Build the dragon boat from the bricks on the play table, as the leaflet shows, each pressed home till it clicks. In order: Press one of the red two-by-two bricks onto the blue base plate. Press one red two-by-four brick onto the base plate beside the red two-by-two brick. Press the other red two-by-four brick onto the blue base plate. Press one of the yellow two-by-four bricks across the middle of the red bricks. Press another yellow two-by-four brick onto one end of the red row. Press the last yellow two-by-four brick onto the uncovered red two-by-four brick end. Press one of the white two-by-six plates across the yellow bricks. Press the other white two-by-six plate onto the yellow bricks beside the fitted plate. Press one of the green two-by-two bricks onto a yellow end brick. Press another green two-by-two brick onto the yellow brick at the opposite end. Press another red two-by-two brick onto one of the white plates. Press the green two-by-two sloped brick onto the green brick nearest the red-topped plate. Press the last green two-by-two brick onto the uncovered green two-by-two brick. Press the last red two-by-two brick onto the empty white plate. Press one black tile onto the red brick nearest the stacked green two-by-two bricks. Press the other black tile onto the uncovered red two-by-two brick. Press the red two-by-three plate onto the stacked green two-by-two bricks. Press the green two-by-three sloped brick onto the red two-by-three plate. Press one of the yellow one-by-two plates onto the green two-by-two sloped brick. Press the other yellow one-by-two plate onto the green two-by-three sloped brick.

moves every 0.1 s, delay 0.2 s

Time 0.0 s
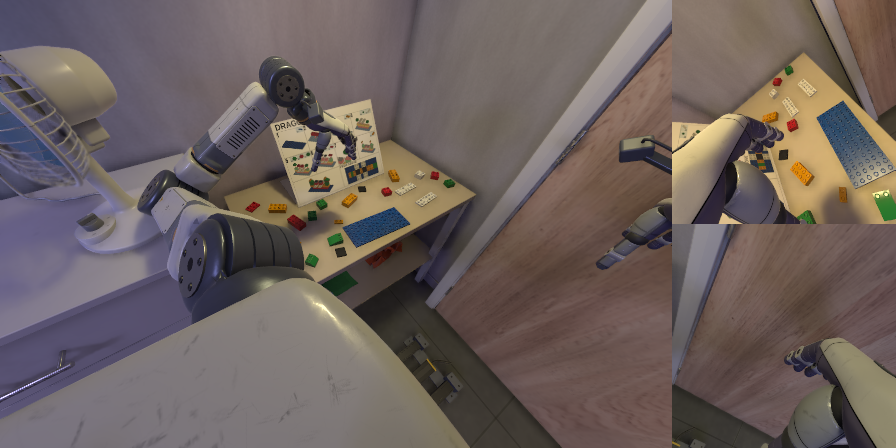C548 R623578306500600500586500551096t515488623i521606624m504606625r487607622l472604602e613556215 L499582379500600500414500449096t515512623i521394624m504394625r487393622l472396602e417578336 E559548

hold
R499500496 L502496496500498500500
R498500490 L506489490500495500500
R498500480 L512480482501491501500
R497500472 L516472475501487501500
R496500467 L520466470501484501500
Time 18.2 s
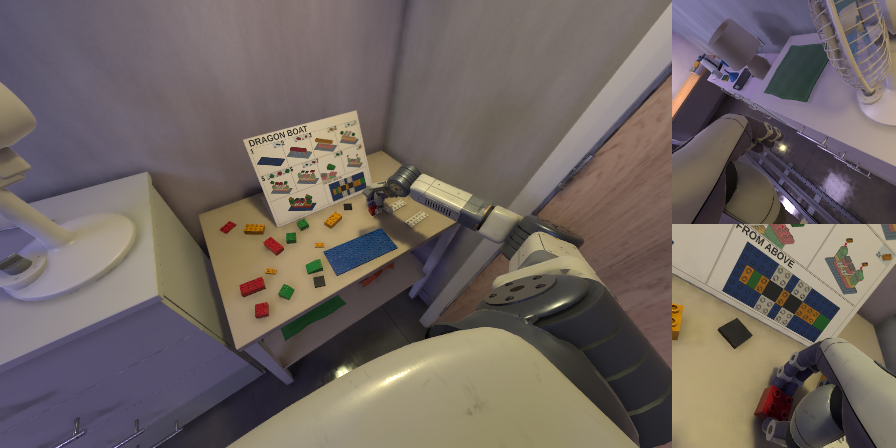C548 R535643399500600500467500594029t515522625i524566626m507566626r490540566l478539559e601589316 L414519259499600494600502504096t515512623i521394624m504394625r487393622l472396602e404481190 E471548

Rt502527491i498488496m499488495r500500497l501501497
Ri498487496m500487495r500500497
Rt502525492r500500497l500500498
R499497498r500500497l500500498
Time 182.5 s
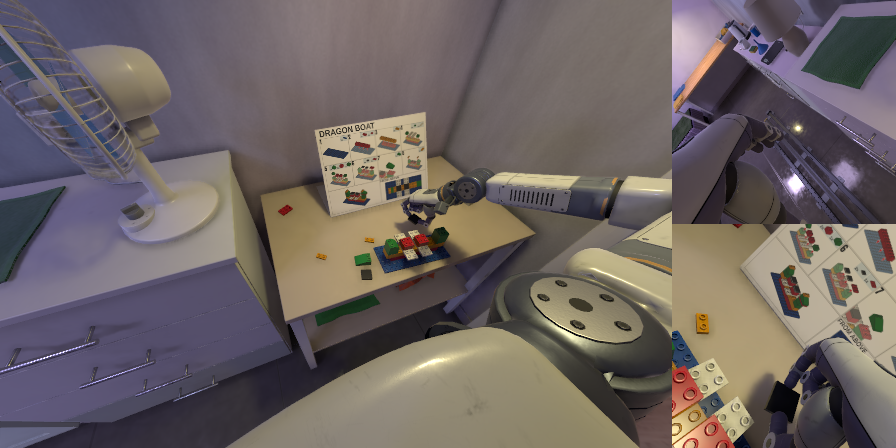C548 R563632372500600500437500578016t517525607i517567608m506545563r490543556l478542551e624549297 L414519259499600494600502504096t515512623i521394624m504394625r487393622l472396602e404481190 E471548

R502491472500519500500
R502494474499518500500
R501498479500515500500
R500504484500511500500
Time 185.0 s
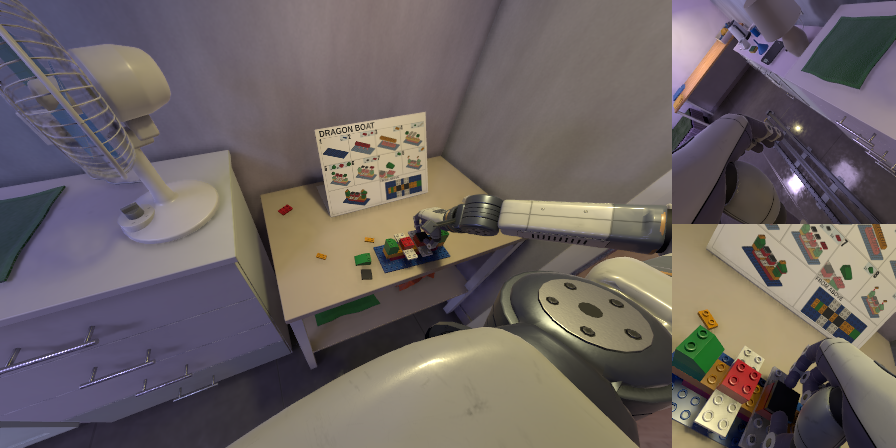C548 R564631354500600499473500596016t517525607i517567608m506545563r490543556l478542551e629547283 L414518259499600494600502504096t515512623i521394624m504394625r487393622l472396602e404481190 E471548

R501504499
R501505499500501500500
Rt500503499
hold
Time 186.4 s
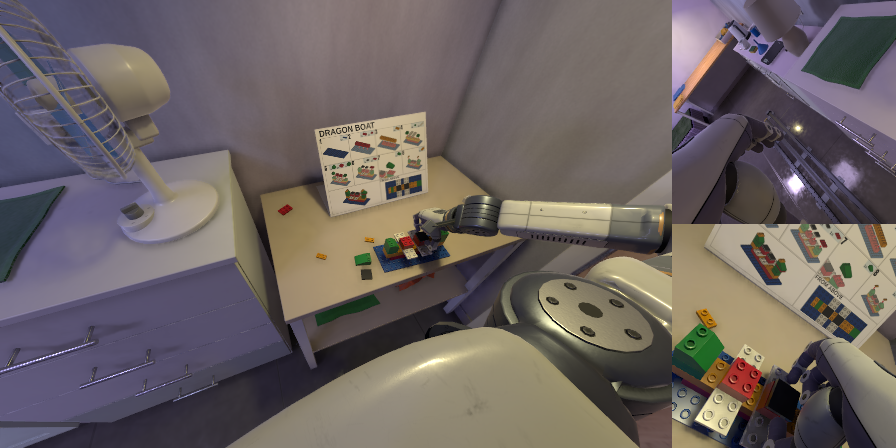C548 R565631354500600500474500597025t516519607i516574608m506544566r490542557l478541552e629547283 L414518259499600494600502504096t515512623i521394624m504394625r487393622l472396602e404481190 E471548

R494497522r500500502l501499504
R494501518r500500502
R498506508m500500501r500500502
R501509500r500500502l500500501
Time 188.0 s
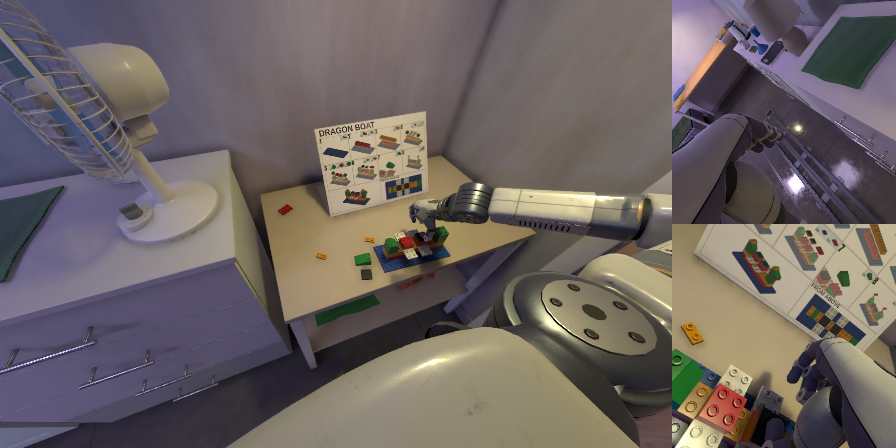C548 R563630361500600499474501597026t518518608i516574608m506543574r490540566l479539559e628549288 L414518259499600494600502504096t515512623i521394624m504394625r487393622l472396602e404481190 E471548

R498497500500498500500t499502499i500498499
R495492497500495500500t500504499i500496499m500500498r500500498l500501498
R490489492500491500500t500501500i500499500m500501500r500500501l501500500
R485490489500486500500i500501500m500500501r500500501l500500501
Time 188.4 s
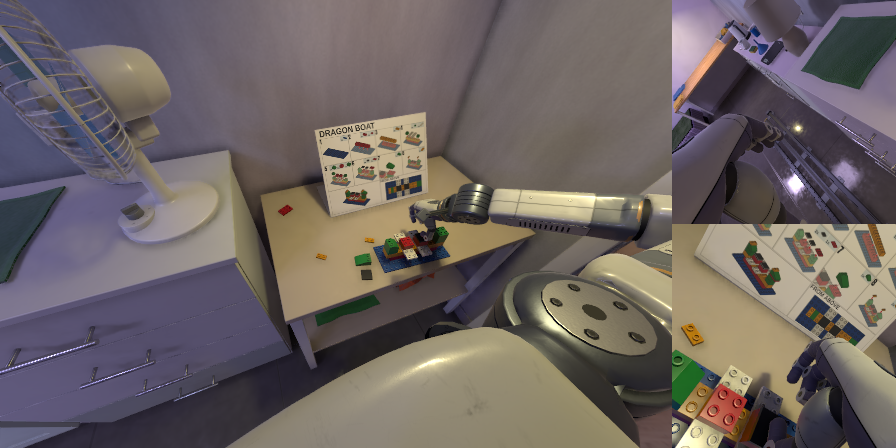C548 R562630361500600500473500596024t516520606i516574607m506543574r490540566l479539559e628549288 L414519259499600494600502504096t515512623i521394624m504394625r487393622l472396602e404481190 E471548

R481492487500482500500
R480495486500480500500i500501500
R479498485500480500500
R478499484500479501500
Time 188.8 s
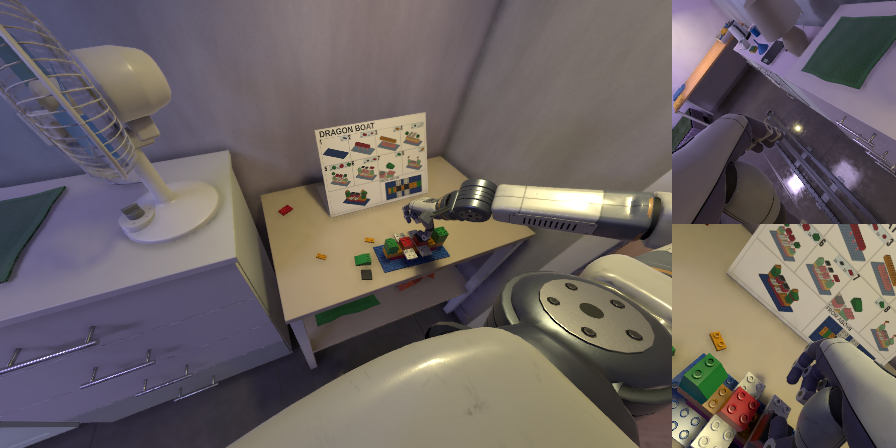C548 R557626358500600500456500590022t516521606i517573607m506543574r490540566l478539560e628548287 L414519259499600494600502504096t515512623i521394624m504394625r487393622l472396602e404481190 E471548

R479501484500479501500
R479502485500480500500
R479503485500480500500
R478504485500479500500
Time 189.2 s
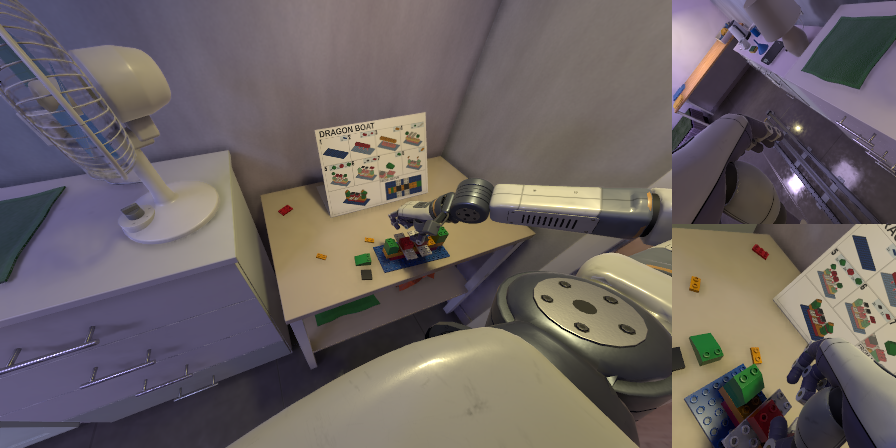C548 R548625351500600500432500574023t516521606i517573607m506543575r490540566l478539560e628546289 L414519259499600494600502504096t515512623i521394624m504394625r487393622l472396602e404481190 E471548

R479505485500480500500
R478507484500479500500
R479508485500479500500
R479510485500479500500
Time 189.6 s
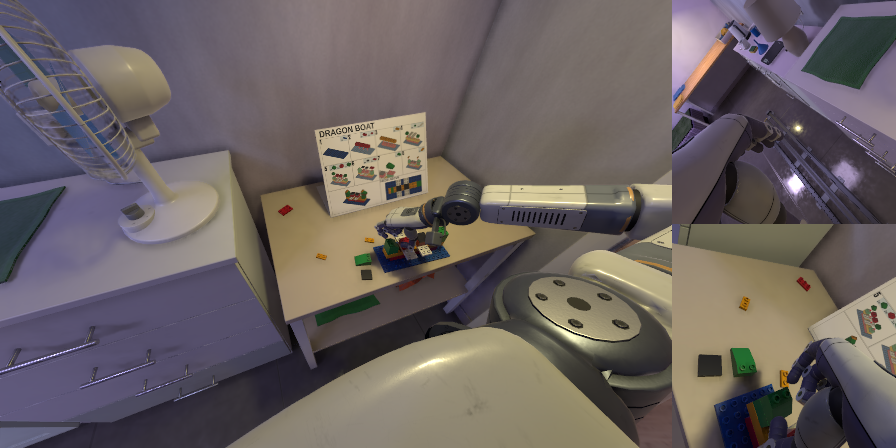C548 R540627345500600500414500552023t516521606i517573607m506543575r490540566l478539560e626547294 L414519259499600494600502504096t515512623i521394624m504394625r487393622l472396602e404481190 E471548

R479513485499480500500
R479516485499480500500
R480520486500481500500
R481526487500482500500
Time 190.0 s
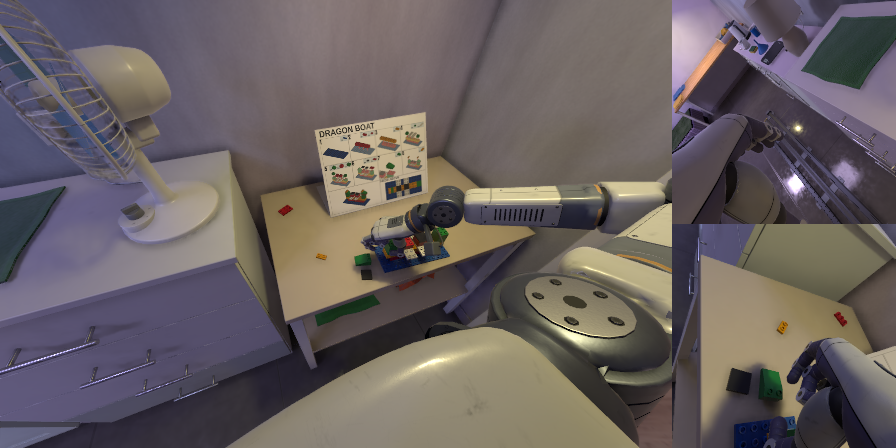C548 R531631339500600500403500525023t516521606i517573607m506543575r490540566l478539560e622550301 L414519259499600494600502504096t515512623i521394624m504394625r487393622l472396602e404481190 E471548

R486528490500486500500
R491526493500491501500
R496519497
R499509499500499500500
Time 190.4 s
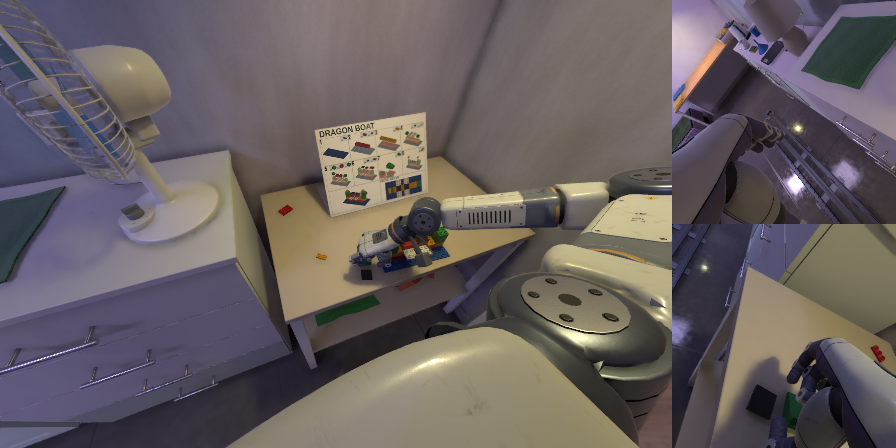C548 R524640334500600500400500500023t516521606i517573607m506543575r490540566l478539560e617556311 L414519259499600494600502504096t515512623i521394624m504394625r487393622l472396602e404481190 E471548

hold
hold
hold
R499502500
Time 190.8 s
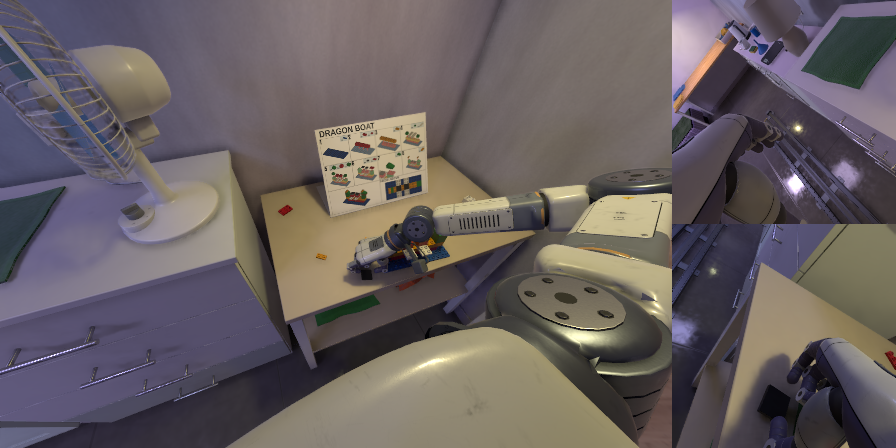C548 R523645333500600500400500497023t516521606i517573607m506543575r490540566l478539560e615558313 L414519259499600494600502504096t515512623i521394624m504394625r487393622l472396602e404481190 E471548

R499504500
R499507500
R500509500
R500510500
R501509500
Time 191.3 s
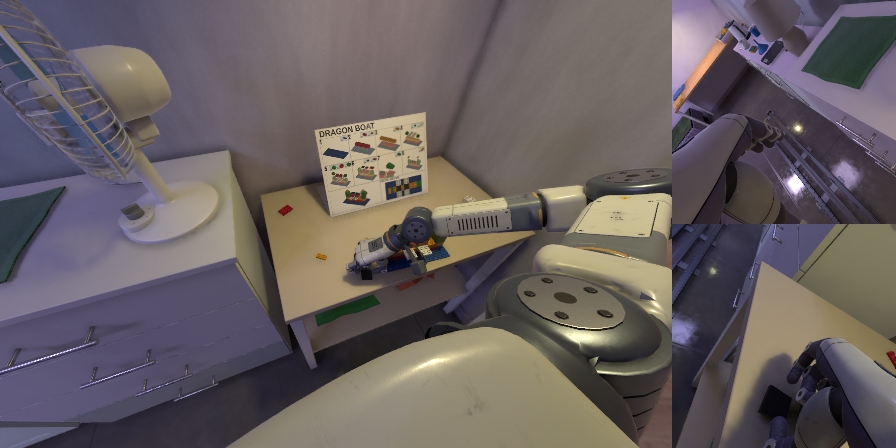C548 R522646333500600500400500497023t516521606i517573607m506543575r490540566l478539560e614559314 L414519259499600494600502504096t515512623i521394624m504394625r487393622l472396602e404481190 E471548

R500505500
R500502500
hold
hold
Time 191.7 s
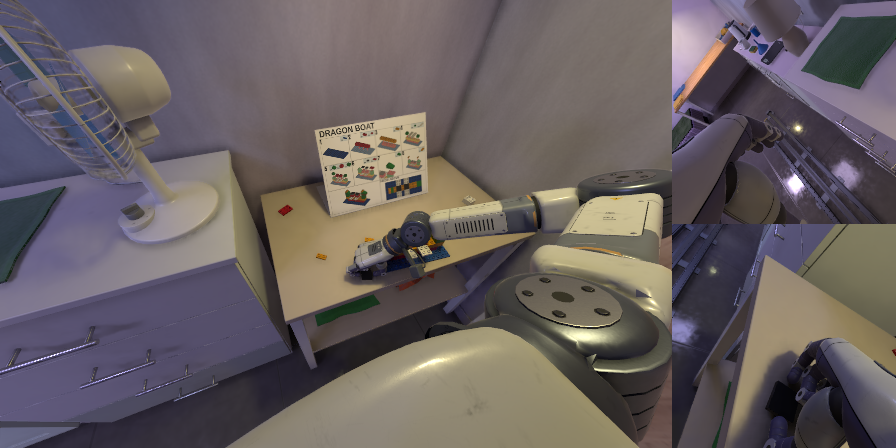C548 R523650333500600500400500497023t516521606i517573607m506543575r490540566l478539560e613560314 L414519259499600494600502504096t515512623i521394624m504394625r487393622l472396602e404481190 E471548

R500501500t501505500i500496501
R500502500
R500502500i501495500
Ri501495500
Rt500499500i500499500
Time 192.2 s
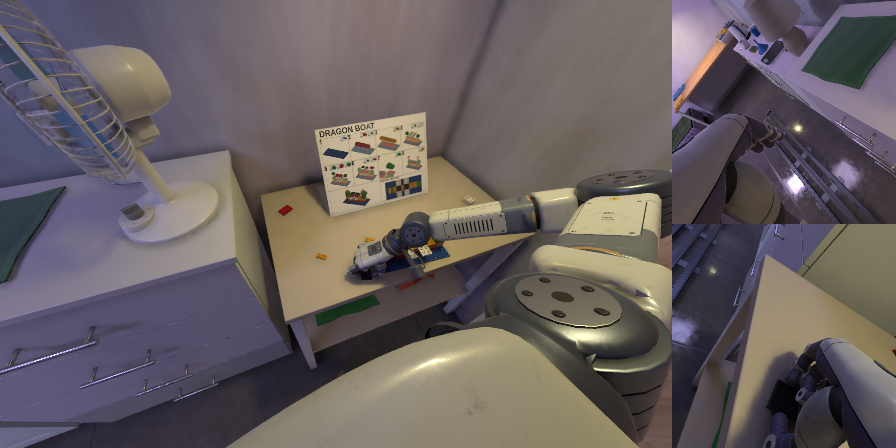C548 R522650333500600500400500497017t517525606i517570608m506543575r490540566l478539560e613560315 L414519259499600494600502504096t515512623i521394624m504394625r487393622l472396602e404481190 E471548

Rt500499499i500498499m500500499r500500499l501500499
Rt500502499i500497499m500500497r500500497l501500497
Rt500504499i500496499
R500501500t501506499i501495499m500500497r500500497l501500497
Ri501495499m500500497r500500497l501500497
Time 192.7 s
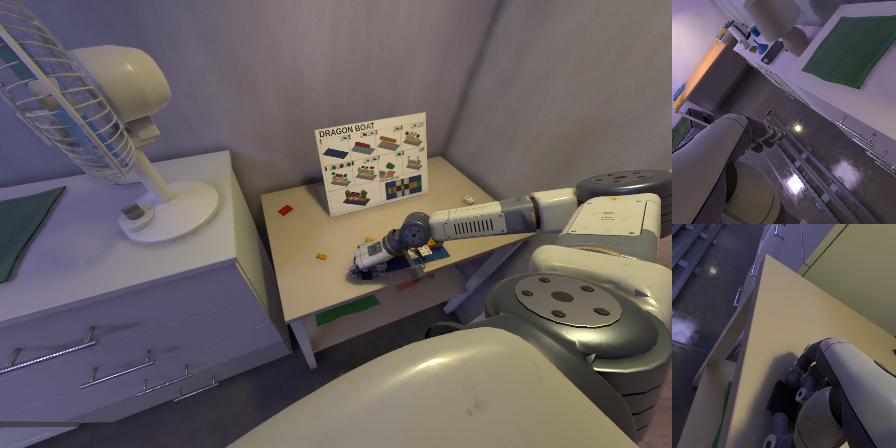C548 R523650333500600500400500497017t517524606i517568607m506543573r490540565l479539559e613560315 L414519259499600494600502504096t515512623i521394624m504394625r487393622l472396602e404481190 E471548

Rm500500497
R500496500m500500497r500500497l500500498
R500486500m500500497r500500497l500500498
R502473502500503500500
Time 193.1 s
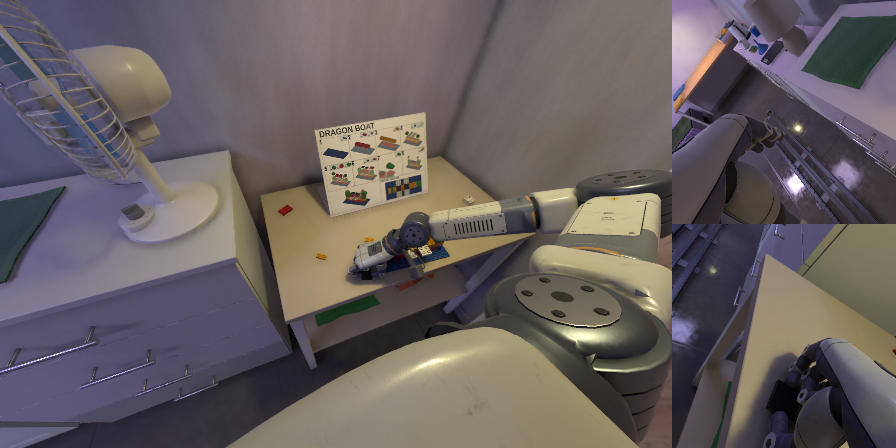C548 R523650333500600500400500497016t517525606i518567607m506543569r490540561l479539555e613560315 L414519259499600494600502504096t515512623i521394624m504394625r487393622l472396602e404481190 E471548

R505461504500507500500t500505498m500500497r500501497l500501498
R510459506500512500500
R513464507500516500500m500500497
R515472508500519500500i501494498m500501498r499501499l500501499
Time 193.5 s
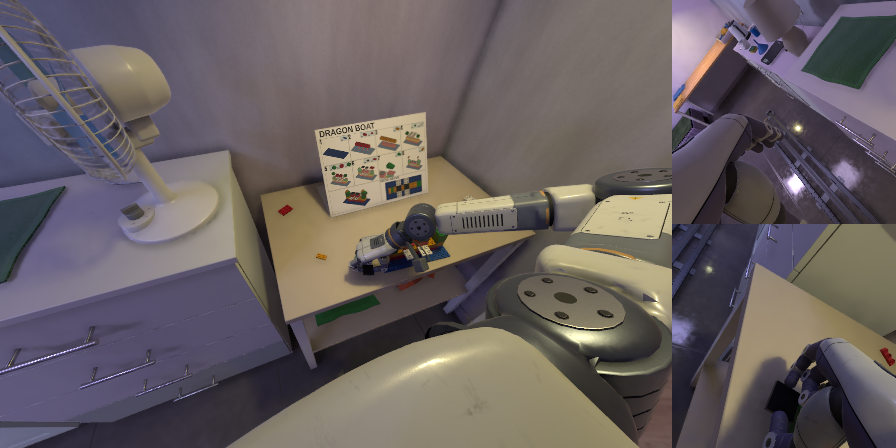C548 R524641333500600500400500501015t518525607i518567608m506544566r491540558l479539553e616556311 L414519259499600494600502504096t515512623i521394624m504394625r487393622l472396602e404481190 E471548

R515478510500520500500e514490477
R515484510500520500500e512494479
R515488510500519500500r500502499l500501499
R515490509500519500500
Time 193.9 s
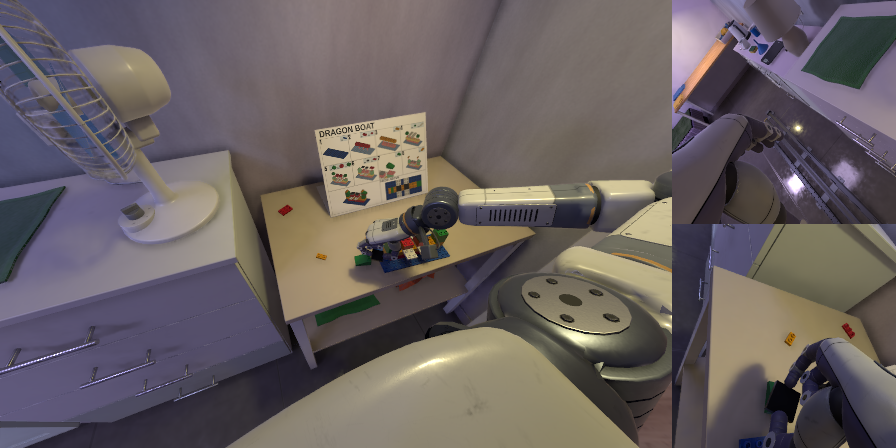C548 R529628337500600500403500526016t518525607i518567608m506544563r490541557l479541552e622550301 L414519259499600494600502504096t515512623i521394624m504394625r487393622l472396602e404481190 E471548

R516493509500519500500
R515494509500519500500
R515496510500519500500
R515497510500519500500
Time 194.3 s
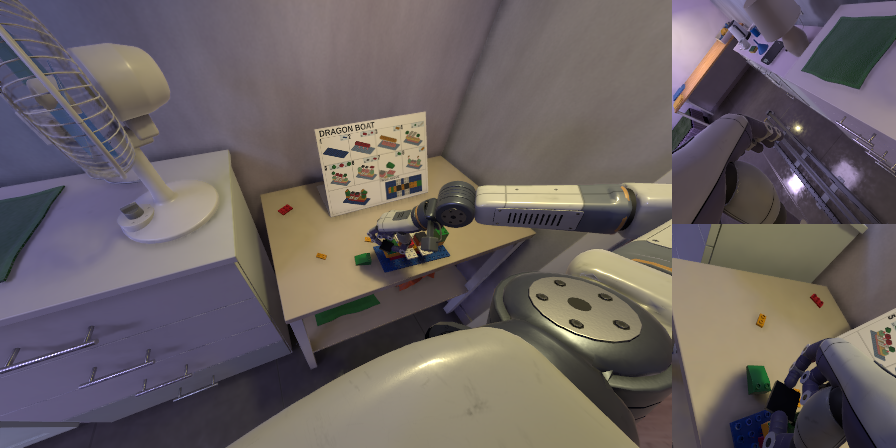C548 R535624341500600500414500551016t518525607i518567608m506544563r490543556l478542551e626547294 L414518259499600494600502504096t515512623i521394624m504394625r487393622l472396602e404481190 E471548

R515498509500520500500
R516499509500520500500e503504491
R515501509500519500500e503504493
R515502510500519500500
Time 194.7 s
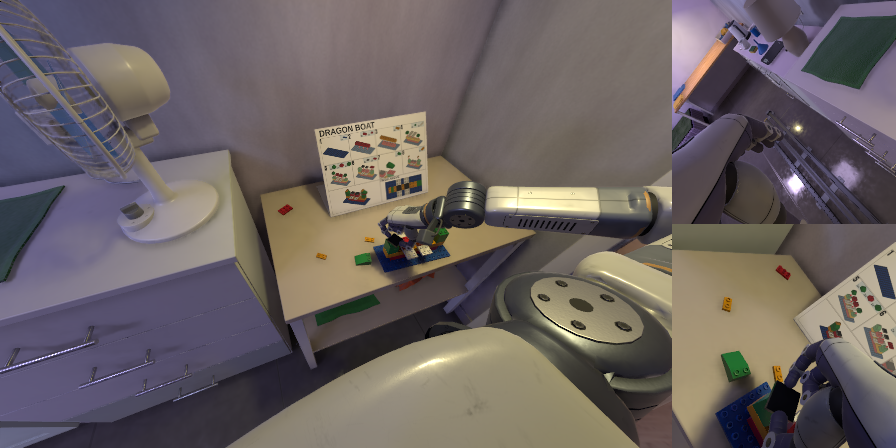C548 R541622345500600500431500572016t518525607i518567608m506544563r490543556l478542551e627546290 L414518259499600494600502504096t515512623i521394624m504394625r487393622l472396602e404481190 E471548

R515504510500519500500
R515506509500519500500
R514507508500517500500
R511509507500514499500
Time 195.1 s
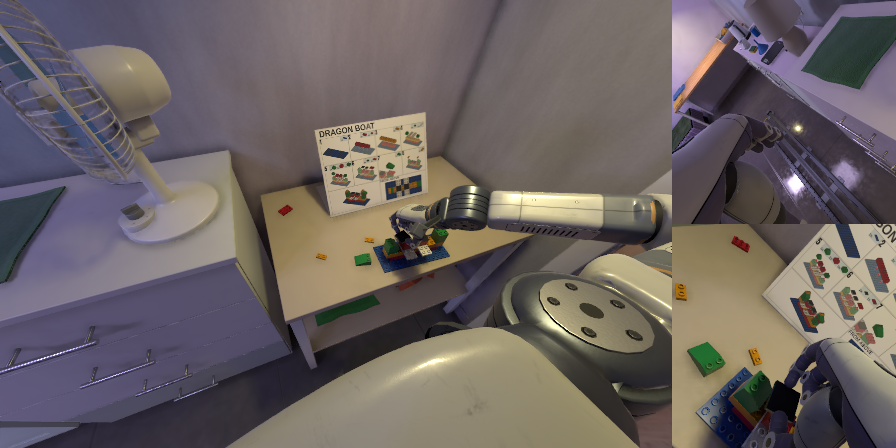C548 R548623348499600500452500588016t518525607i518567608m506544563r490543556l478542551e628548288 L414519259499600494600502504096t515512623i521394624m504394625r487393622l472396602e404481190 E471548

R508511505500510499500
R504510503500506500500
R502506501500503500500
hold
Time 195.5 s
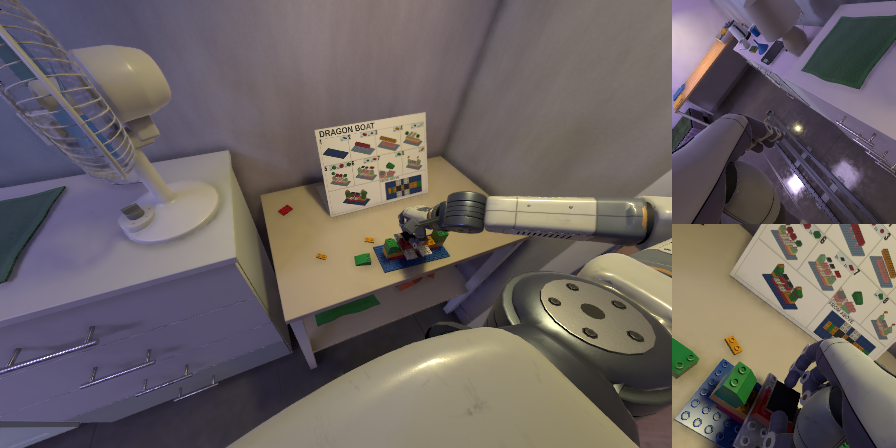C548 R552627351500600500471500596016t518525607i518567608m506544563r490543556l478542551e627549289 L414519259499600494600502504096t515512623i521394624m504394625r487393622l472396602e404481190 E471548

hold
hold
R500504500
R500508499
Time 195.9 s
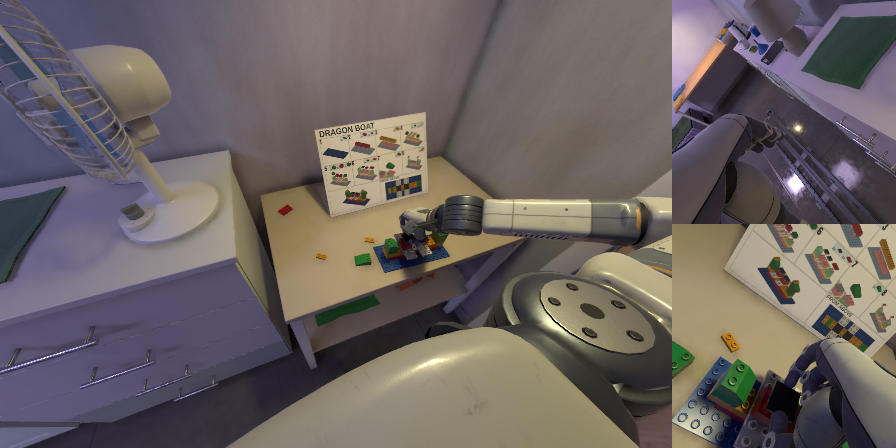C548 R553628352500600500474500596016t518525607i518567608m506544563r490543556l478542551e627549290 L414519259499600494600502504096t515512623i521394624m504394625r487393622l472396602e404481190 E471548

R500509499
R500506500
R500503499
hold
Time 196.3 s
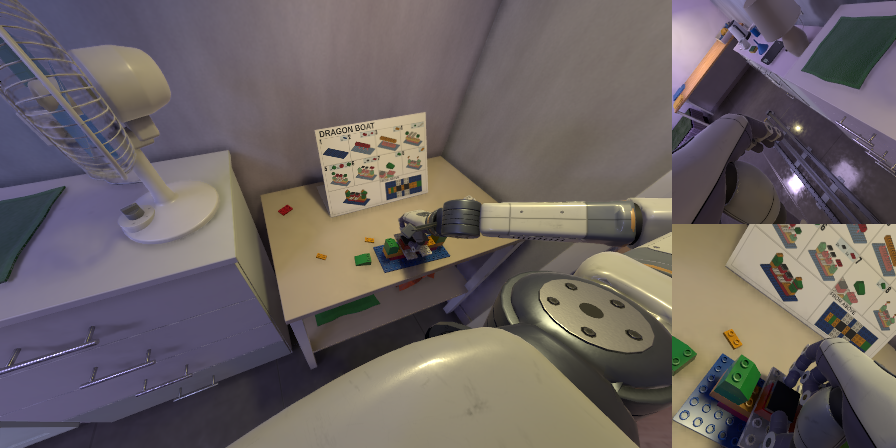C548 R553631351500600500474500596016t518525607i518567608m506544563r490543556l478542551e627549291 L414519259499600494600502504096t515512623i521394624m504394625r487393622l472396602e404481190 E471548

R501501499
R502501501
R501501502
R499501502
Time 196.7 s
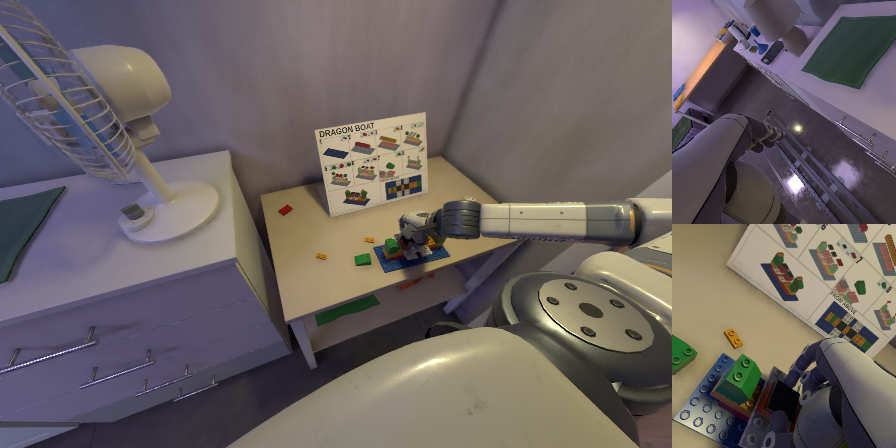C548 R553631351500600500474500596016t518525606i518568608m506544563r490543556l478542551e627549291 L414519259499600494600502504096t515512623i521394624m504394625r487393622l472396602e404481190 E471548

R498501501
R498501499
R499501498
R501501498
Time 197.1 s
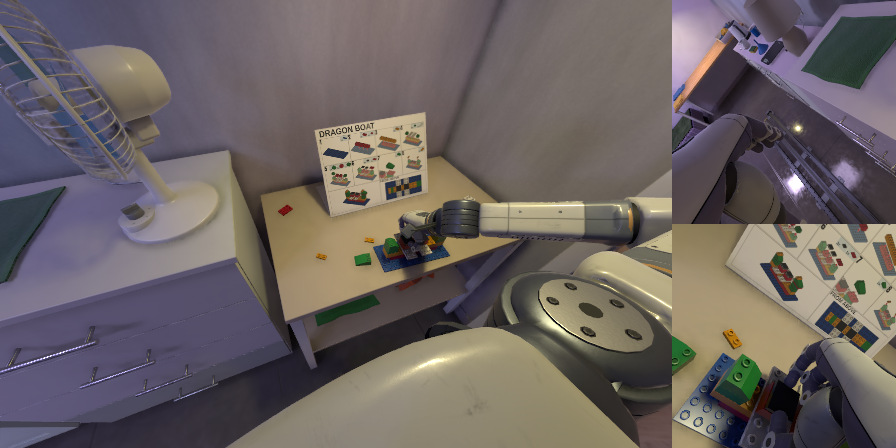C548 R553631352500600500474500596016t518525606i518568608m506544563r490543556l478542551e627549292 L414519259499600494600502504096t515512623i521394624m504394625r487393622l472396602e404481190 E471548

R501502499
R500503501
R500504501
R500505501
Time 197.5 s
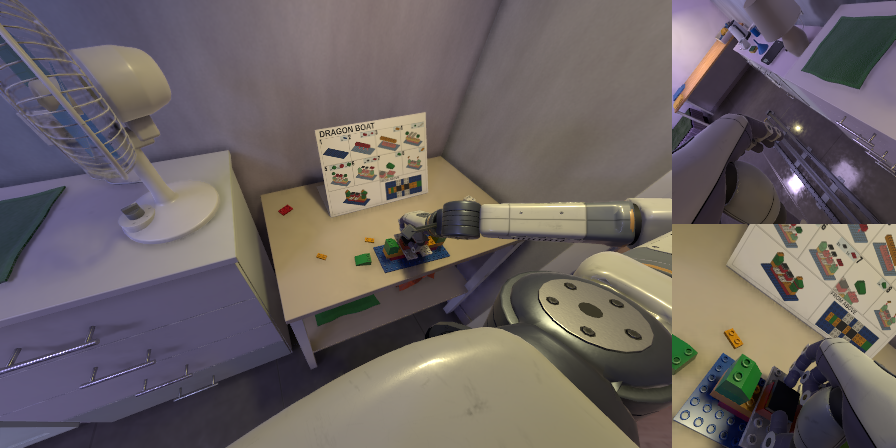C548 R553631351500600500474500596016t518526606i518568608m506544563r490543556l478542551e627549291 L414519259499600494600502504096t515512623i521394624m504394625r487393622l472396602e404481190 E471548

hold
hold
hold
R500502501t500502499i500497499
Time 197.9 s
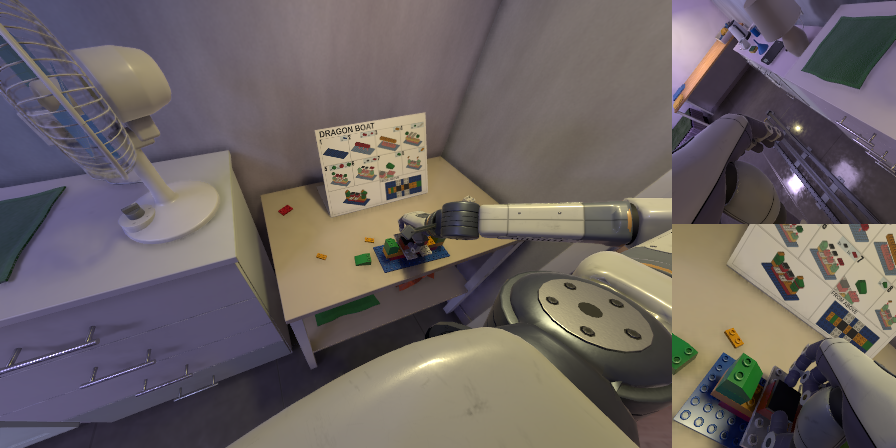C548 R553632352500600500474500596016t518525606i518568608m506544563r490543556l478542551e627549292 L414519259499600494600502504096t515512623i521394624m504394625r487393622l472396602e404481190 E471548

R500501501t500499500i500499500
Rt500498500i500502500
Rt500495501i500504500
R500499500t499494501i499507500m500499503r500499502l500499501
R500497500t499496500i499505500m500500506r500496504l501497503
R500494502i499502500m500499507r500499505l500499504
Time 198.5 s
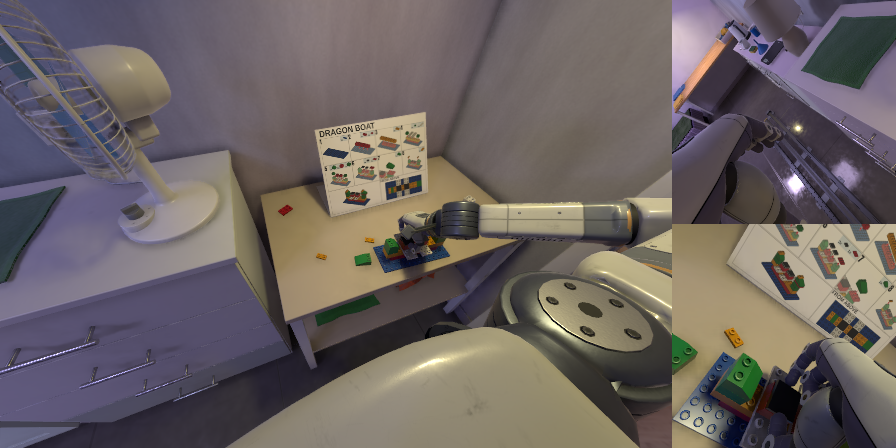C548 R553632351500600500474500596021t517522607i517571608m506544563r490543556l478542551e627549292 L414519259499600494600502504096t515512623i521394624m504394625r487393622l472396602e404481190 E471548

R499493506m500500506r500499503l500499503
R496494514m500500505r500501505l500500506
R494497521
R496501517m500500502
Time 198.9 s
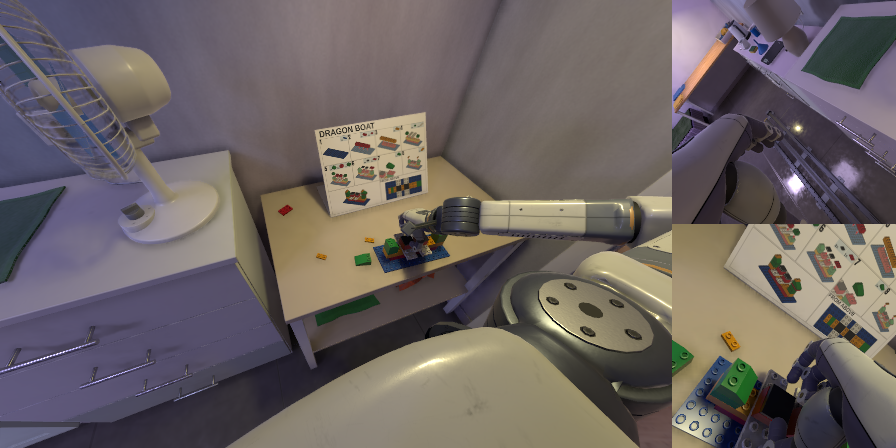C548 R553630353500600500474500596025t517519606i516574608m506543571r490541561l478540555e627549291 L414519259499600494600502504096t515512623i521394624m504394625r487393622l472396602e404481190 E471548

R498506508m500500501r500500502
R501510500
R501512497r500499501
R502514497t500500501r500499501
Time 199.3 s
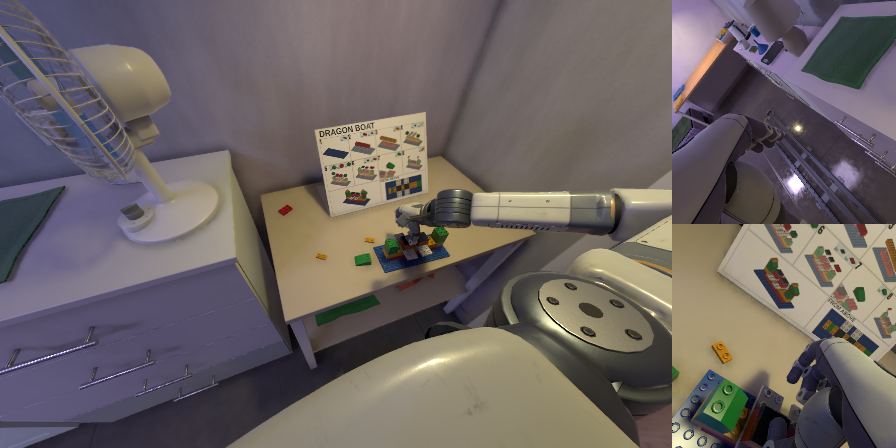C548 R551631358500600500474500596024t516519606i516574608m506544574r490541565l478540559e625550296 L414519259499600494600502504096t515512623i521394624m504394625r487393622l472396602e404481190 E471548

R502516497
R503516499
R503514500t503497503
R503504503t504495504
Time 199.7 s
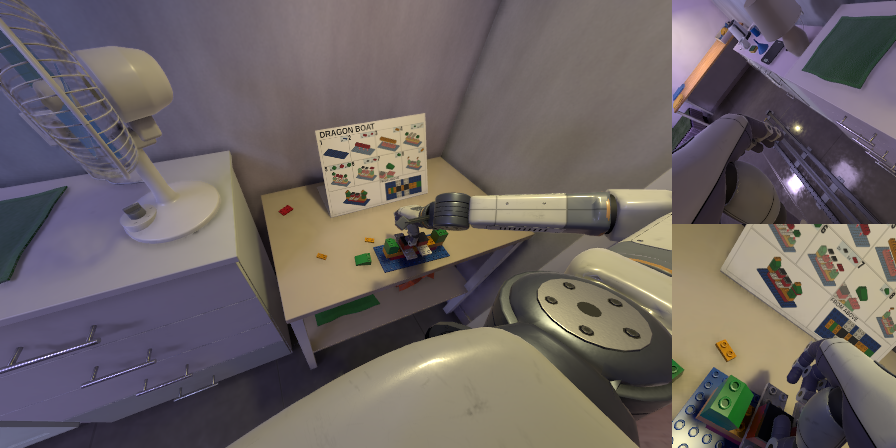C548 R551632358500600500473500596021t514523604i516574608m506544574r490540566l478540559e625551298 L414519259499600494600502504096t515512623i521394624m504394625r487393622l472396602e404481191 E471548

R502494504
R500493504t503494504
hold
Rt499500499
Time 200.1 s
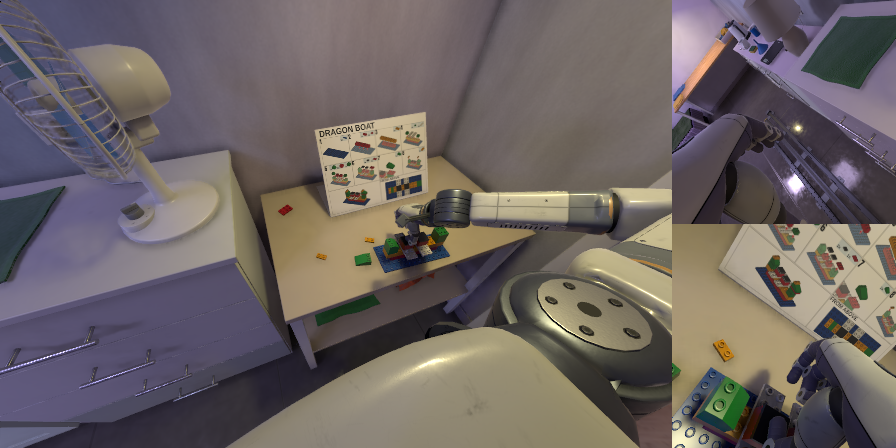C548 R551630358500600499474501596025t517519607i516574608m506544574r490540566l478540559e625550296 L414519259499600493600502504096t515512623i521394624m504394625r487393622l472396602e404481189 E471548

R500499499t499502498
hold
R496498503t499499499i500503500
R488494506500498500500
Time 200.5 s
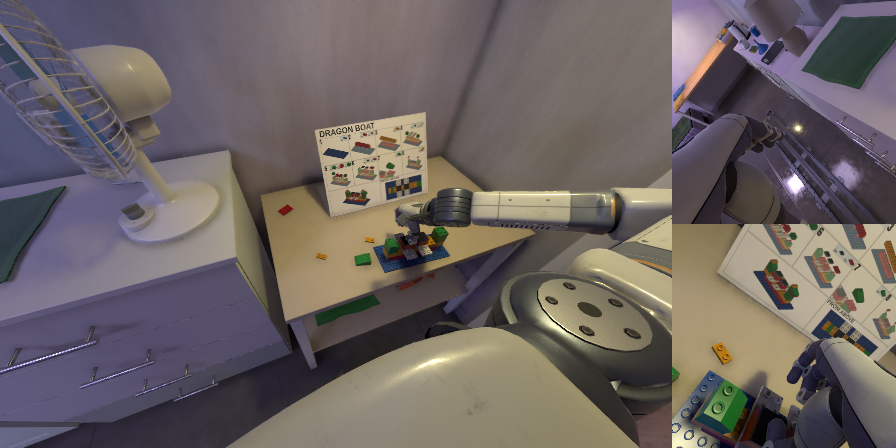C548 R551630358500600500474500596025t517519607i516574608m506544574r490540566l478540559e625550296 L414519259499600494600502504096t515512623i521394624m504394625r487393622l472396602e404481190 E471548

R476493510500496500500i500502500
R464496515500494500500
R454501520500492500500
R449504523500491500500
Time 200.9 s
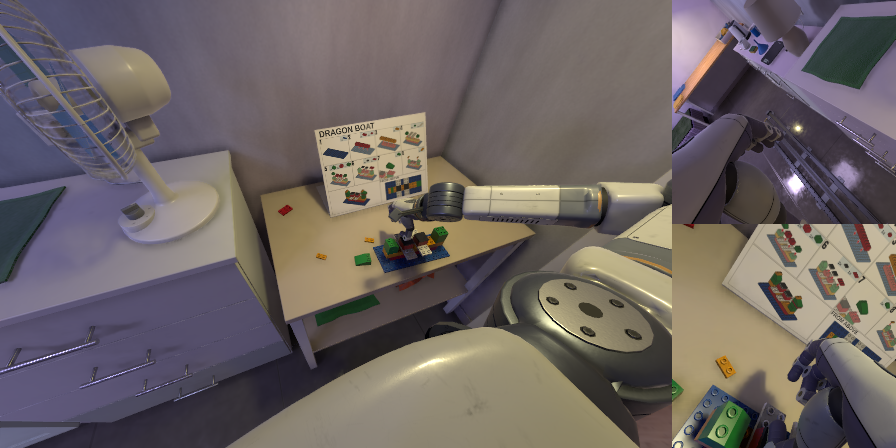C548 R545628361500600500470500595028t516517606i516576608m506544574r490540566l478540559e623551300 L414519259499600494600502504096t515512623i521394624m504394625r487393622l472396602e404481190 E471548

R448505523500491500500e465511545
R449506522500492500500e462509542
R449507522501492500500e460507539
R448508522500491500500
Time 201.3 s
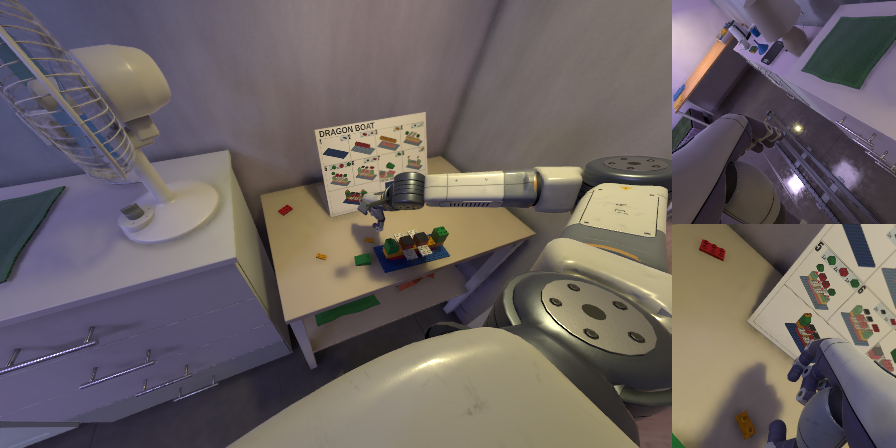C548 R524629370500600500459500591028t516517606i516576608m506544574r490540566l478540559e611556317 L414519259499600494600502504096t515512623i521394624m504394625r487393622l472396602e404481190 E471548

R448508523500491500500
R448509522500491501500
R448510522501491501500
R449510522501491500500
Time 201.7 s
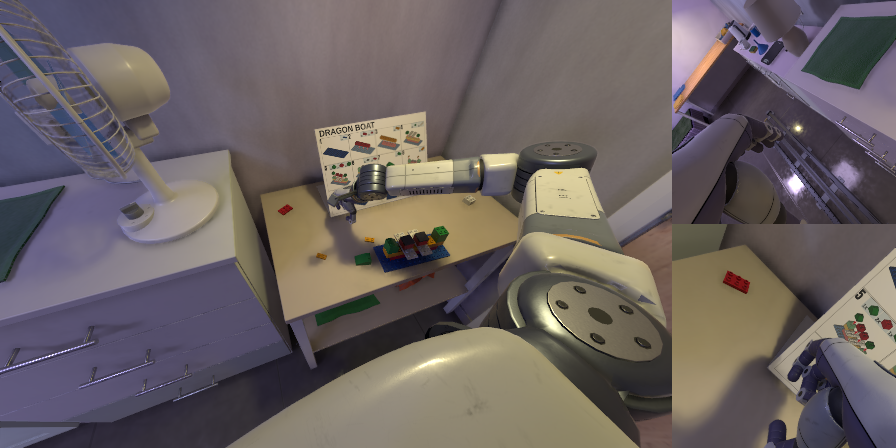C548 R503632379500600499448501586028t516517606i516576608m506544574r490540566l478540559e594558332 L414518259499600494600502504096t515512623i521394624m504394625r487393622l472396602e404481190 E471548

R449510522501492500500e450504520
R448511522500491500500
R448510523501491501500
R449512523501491501500
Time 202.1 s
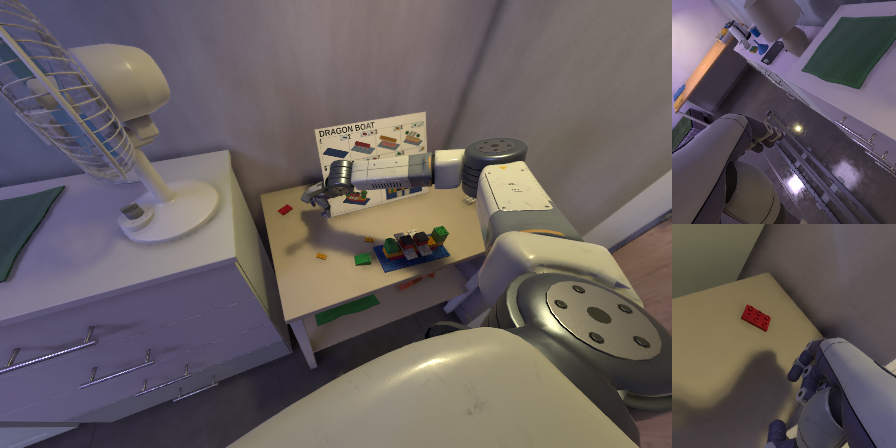C548 R483637388500600500438501578028t516517606i516576608m506544574r490540566l478540559e575562342 L414518259498600494600502504096t515512623i521394624m504394625r487393622l472396602e404481190 E471548

R452512521501492500500
R456511519500493500500
R463511516500494500500
R473510512501496501500
